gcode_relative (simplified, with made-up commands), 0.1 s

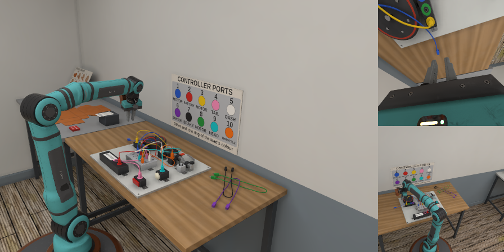R 557 145 180, 7 29 -95, -98 22 0, 19. Base. Camera -463 -1189 725, 72 61 -33, 66 -75 3

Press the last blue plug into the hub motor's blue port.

G91 G1 X4.3 Y5.8 Z-18.5 A2.7 B-1.0 C-2.6 S18.8
